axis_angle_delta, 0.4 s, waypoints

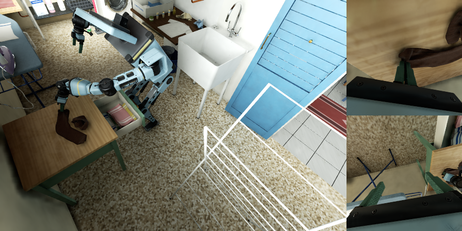R 406 -316 962, 41 0 -91, 0 100 0, 110. L 718 1 735, 45 11 -89, 38 87 30, 4. Base. Camera 645 1052 1806, -43 -40 -81, -77 62 10

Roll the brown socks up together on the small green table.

right position: 0.0 0.0 0.0
left position: 0.0 0.0 0.0; rotation: 0.70 -0.71 0.05 0.2; gripper: 1.6
